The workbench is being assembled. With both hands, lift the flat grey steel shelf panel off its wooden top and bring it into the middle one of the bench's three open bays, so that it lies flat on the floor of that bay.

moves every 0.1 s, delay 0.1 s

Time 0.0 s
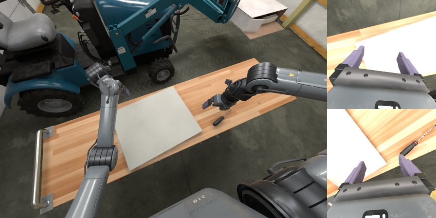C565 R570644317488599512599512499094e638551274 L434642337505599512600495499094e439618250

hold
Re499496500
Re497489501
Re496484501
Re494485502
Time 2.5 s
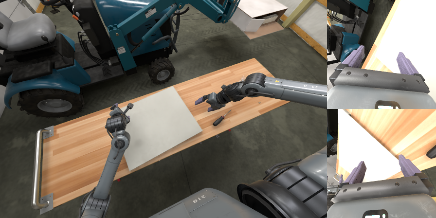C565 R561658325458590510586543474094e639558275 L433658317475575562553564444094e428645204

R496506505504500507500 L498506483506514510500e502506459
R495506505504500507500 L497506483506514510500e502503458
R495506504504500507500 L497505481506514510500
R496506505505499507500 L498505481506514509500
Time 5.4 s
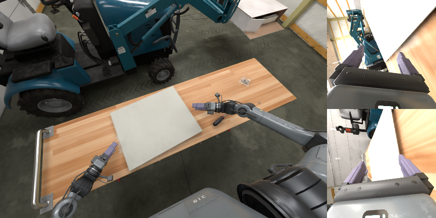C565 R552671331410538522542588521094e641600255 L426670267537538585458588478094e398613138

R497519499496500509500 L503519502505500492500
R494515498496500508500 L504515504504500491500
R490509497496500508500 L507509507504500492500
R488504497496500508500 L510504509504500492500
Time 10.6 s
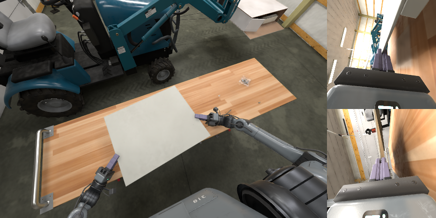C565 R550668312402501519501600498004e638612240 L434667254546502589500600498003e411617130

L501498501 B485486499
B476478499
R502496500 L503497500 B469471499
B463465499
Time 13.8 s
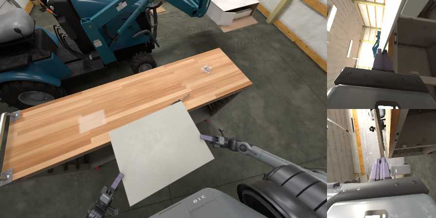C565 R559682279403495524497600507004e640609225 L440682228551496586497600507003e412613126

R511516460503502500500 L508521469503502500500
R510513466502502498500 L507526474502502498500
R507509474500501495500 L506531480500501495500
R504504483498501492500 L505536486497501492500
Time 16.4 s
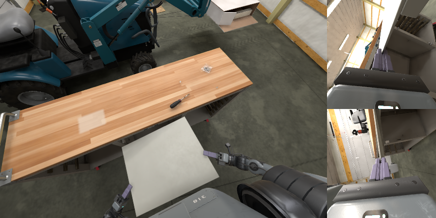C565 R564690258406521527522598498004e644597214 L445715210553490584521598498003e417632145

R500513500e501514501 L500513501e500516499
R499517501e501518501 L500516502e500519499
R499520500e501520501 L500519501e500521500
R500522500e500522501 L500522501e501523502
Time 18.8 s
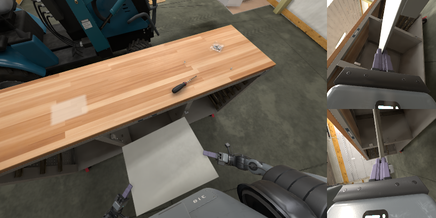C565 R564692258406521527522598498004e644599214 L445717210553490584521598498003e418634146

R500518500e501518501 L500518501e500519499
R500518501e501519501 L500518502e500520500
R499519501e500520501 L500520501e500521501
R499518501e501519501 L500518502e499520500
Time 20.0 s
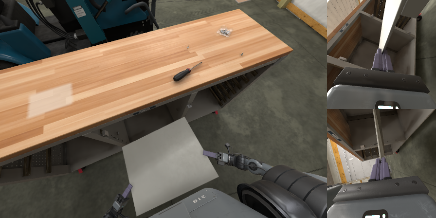C565 R564692258406521527522598498004e644598215 L445717210553490585521598498003e418633146

R500519500e501519501 L500519501e500520500
R500518501e501518501 L500518501e499519499
R500516501e501517500 L500517502e499519498
R499514501e502516500 L500514502e498517496
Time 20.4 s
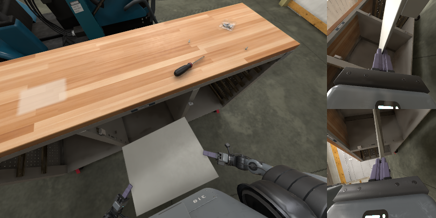C565 R564691258406521527522598498004e644598215 L445717209553490585521598498003e418633145

R499512500e502513500 L499511501e497514495
R499509500e502510501 L499508500e499511497
R500505500e501507501 L500505501e500509501
R500502501e500504501 L500503502e500505503
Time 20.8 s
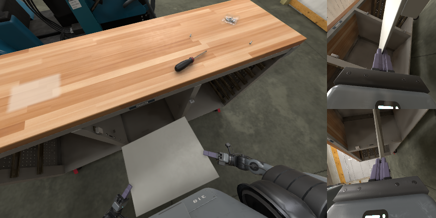C565 R563690258406521527522598498004e644597214 L445715209552491585521598498003e418632144

Re500501501
hold
L500498501
hold
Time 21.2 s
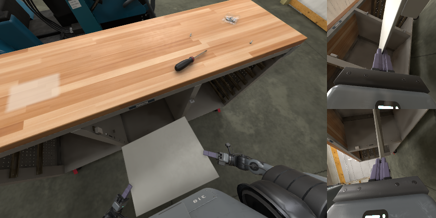C565 R563690258406521527522598498004e644597214 L445715210552490585521598498003e418633144

hold
R500499500 L500500501
R500503500e501503501 L500503501e499505500
R500508501e501509501 L500508502e499510499
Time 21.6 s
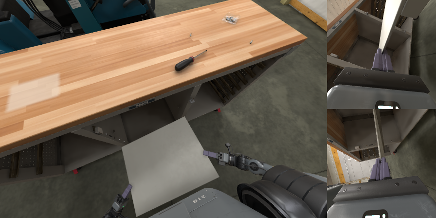C565 R564690258406521527522598498004e644597214 L445715209552490585521598498003e418633144

R500513501e501514501 L500513501e499515499
R500518500e501518501 L500518501e500519501
R500522500e500522502 L500522501e500523504
R500524501e499524502 L500524501502500501500e500525506
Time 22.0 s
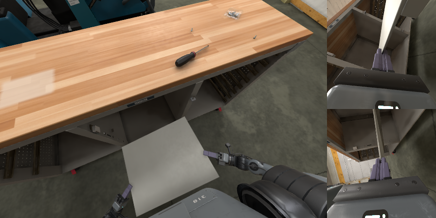C565 R564690258406521527522598498004e644598214 L445715210552490585521598498003e418633144

R499523501e500523501 L500523502e500523504
R500520501e500520501 L500520502e499521501
R500518500e501519501 L500518501e499520500
R500519500e501519501 L500519500e499520500
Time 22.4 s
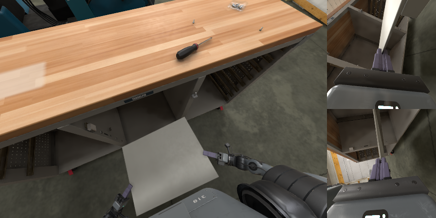C565 R564692258406521527522598498004e644598214 L445717210553490584521598498003e418633146

R500519500e501520501 L500520501e500521501
R500518501e501519501 L500518502e499520500
R500518501e501519501 L500518502e499520500
R499519501e501520501 L500519501e499521501
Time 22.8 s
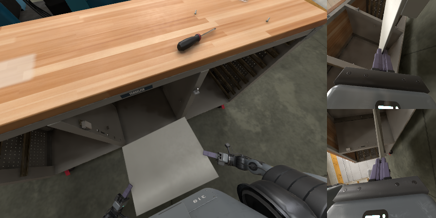C565 R564692258406521527522598498004e644598214 L445717210553491584521598498003e418633146

R499519500e501520501 L500519501e499521501
R500519500e501519501 L500519501e499520500
R500519500e501519501 L500519501e499520500
R500519501e501520501 L500519501e499521501
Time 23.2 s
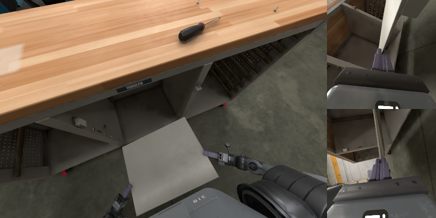C565 R564692258406521527522598498004e644598214 L445717210553490584521598498003e418633146

R500519501e501520501 L500519502e499521500
R499519501e501520501 L500519502e499521500
R499519501e501520501 L500519501e500521500
R500519500e501519501 L500519501e499520500
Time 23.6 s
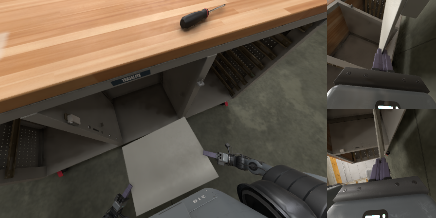C565 R563692258406521527522598498004e644598214 L445717210553490585521598498003e418633146

R500516500e502517501 L500516501e499518497
R500511500e503513500 L500511501e497514493
R500505501e502508501 L500505501e499510497
R499501501e500504501
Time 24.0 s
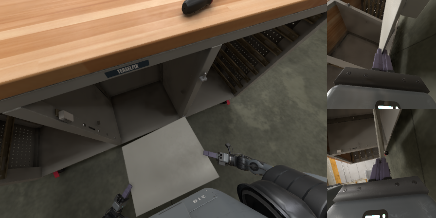C565 R564690258406522527522598498004e644597214 L445715210553491584521598498003e417632144

Re500500502
hold
hold
hold
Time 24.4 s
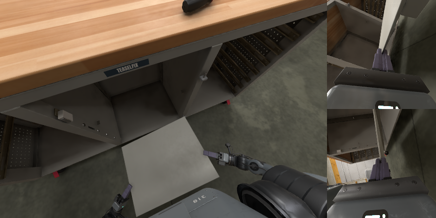C565 R563690258406521527522598498004e644597214 L445715210553490585521598498003e418633144

R500499501 L500500502
R499501503 L499501504503500501500
R497502508503499501500 L497502508
R494504513 L495503513
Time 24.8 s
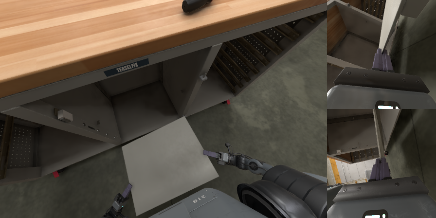C565 R563691259406521527522598498004e644598215 L445716210553490584521598498003e418633145

R492505519502499501500 L493505518
R491506523 L492506522501500501500
R490506525501499500500 L491506524501500500500
R489506526501499500500 L490507525501500500500
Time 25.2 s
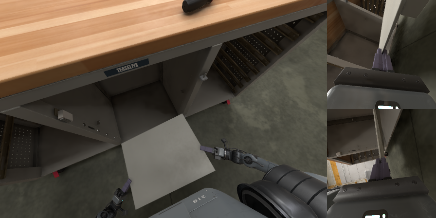C565 R560694267406521527522598498004e642603218 L442719218552491585521598498003e418636151

R489508527500499500500 L489506526500500501500
R488508528500499501500 L488504528500500501500
R487510531499500502500 L486500532499500502500
R486512535498500503500 L483496535498500503500
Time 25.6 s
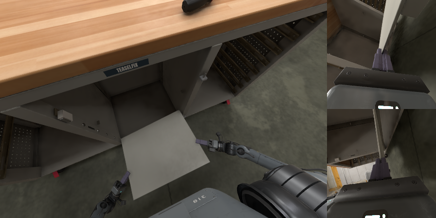C565 R555698278406523526522597494004e639610224 L437722229553494585522597494003e417639160

R485515538498500504500 L481493539498500504500
R484516539498500505500 L480491542498500505500
R484516541497501505500 L479490544497501505500
R483516540497501504500 L480490543497500505500
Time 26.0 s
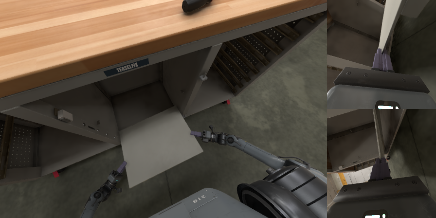C565 R549706295405520525517598486004e631622234 L429720246554503584517598486003e412638164

R484516539498501504500 L481491542498500505500
R485516537498501504500 L483493540498500504500
R487514534499501503500 L485496536499500504500
R488511530500501502500 L487499531500500503500
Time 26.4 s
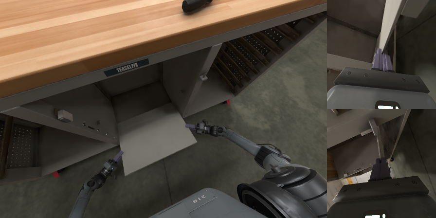C565 R543713309405517525512597479004e618632248 L422718261555512583512597478003e407637171

R491509523 L490502524
R493506517 L493504517
R496504511 L496503510
R498504507500502499527 L498503506500499501528
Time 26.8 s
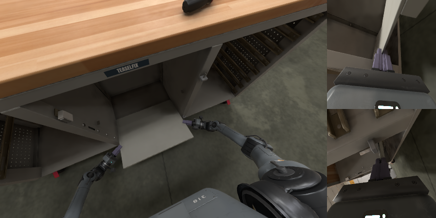C565 R539718319404516524510597477004e607635258 L418719272555514582510597477003e406638182

R499503503502501498500 L499502503500500503500
R499504502504500496540 L499503502500501505540
R499505503506500495540 L500504503501501507540
R499506503508499494540 L500505504501501509540
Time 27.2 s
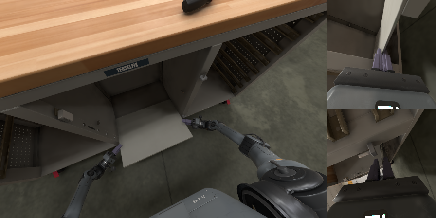C565 R538720321405518525513597480021e605636261 L417720273555516582506597477008e406637185

R498507503510499494533 L500505505502501510540
R497509504511499494533 L500507506504501511540
R496512505512499494500 L499509506504501511522
R495512505512499495517 L499510506504501512520
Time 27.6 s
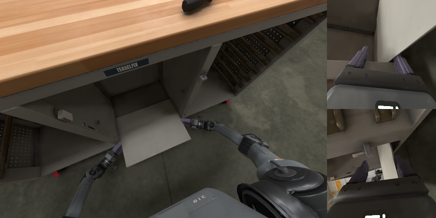C565 R537724321406523526522597495079e604636261 L418724275554521582489598482078e407638186

R495513503512499495500 L501511506505501512500
R495513500512500495500 L503512504505501512500
R495513497512500494500 L505511502504500511500
R495513496511500495500 L507510501504499510500
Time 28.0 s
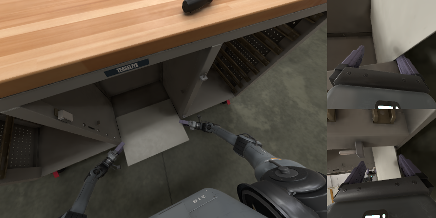C565 R535730321408525529530594513094e599638261 L419730276551525582471595489094e409639188

R495512496509501495500 L507510501503499509500
R495512497508501495500 L505510502502500508500
R498510498506501496500 L503510500501500507500
R498507499504501496500 L503507500500499506500
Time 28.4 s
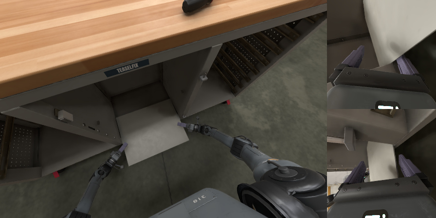C565 R534735320410528534538589526094e596640259 L421734276546528584458590493094e412641188

R500504499
R501502499501500499500 L500502498
L500500499500500500500
hold
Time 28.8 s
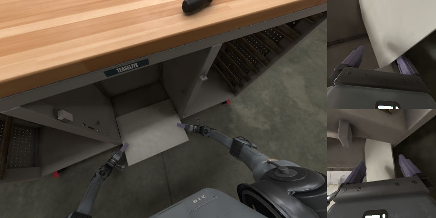C565 R533737319411530535540587528094e595641258 L422736276544530584454589492094e413641187

L499500501
hold
hold
hold
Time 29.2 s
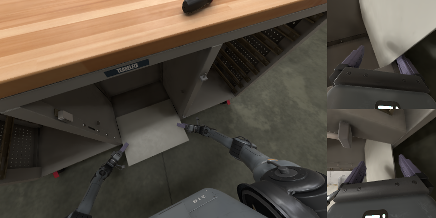C565 R533737319411530535540587529094e595641258 L421736276544530584454589492094e413642187

hold
L500500499
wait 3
R504499499 L498500496
R510499498 L495499491
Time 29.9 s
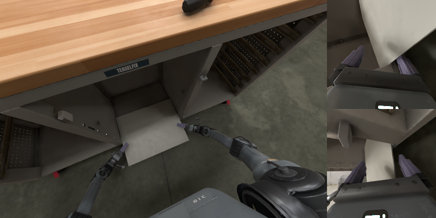C565 R533737319411530535540587528094e595641258 L422736276544530584454589492094e413642187

R518500495 L490499484
R524500491499501501497 L487500477500499499497
R527500486498504501500 L489501471499496498500
R526502481496507502491 L494502468498493497491
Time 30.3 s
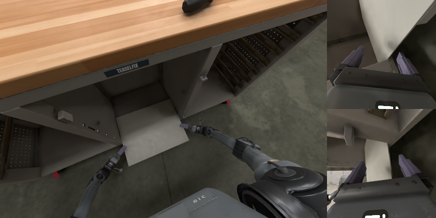C565 R540737317411530536540587528094e599640256 L417736269544530585455589492094e411641183

R523504474494510503500 L502504465498490495500
R520505471493513503493 L507506464497486493485
R518506470492515504500 L509507465497485492500e520501462
R517506470492515504494 L509507466497485492495e522500466
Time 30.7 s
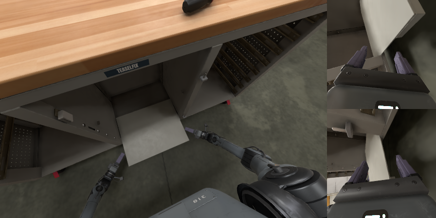C565 R550738308416530546540590515080e607640244 L417737255533530589463591482079e415641167

R516506471492515504500 L509507467497484492500e526500468
R516506472492515504495 L509507467497484493495
R515506471492515504500 L510507469497484493500
R512507471492515504496 L512507471497484492496
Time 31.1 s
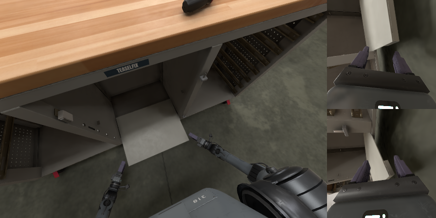C565 R558741295427532560536593494069e609640227 L421740240515532593480594471069e426641153

R505507473492515504500 L515508476497485492500
R499508476492515504497e485501465 L518508483497485493497
R493508479492515504500 L519507490497485493500
R488507481492514504500 L522507494497485493500
